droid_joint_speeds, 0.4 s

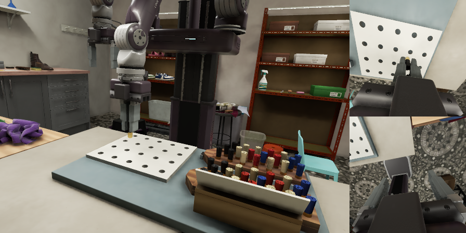R joints 3 23 22 130 0 5 -3, 318 -202 248, 0 0 -100, 0 -100 0, 94. L joints -19 58 33 63 0 25 20, 483 42 98, 1 0 -100, 1 -100 0, 13. Torso joints 901. Base. Camera 915 362 270, -88 -39 -25, -42 91 6

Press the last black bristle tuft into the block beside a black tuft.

[0.00, 0.00, 0.00, 0.00, 0.00, 0.00, -0.01, 0.00, 0.39, -0.49, 0.32, 0.54, 0.00, -0.37, -0.38, 1.00, 0.000, 0.000, 0.000, 0.000]
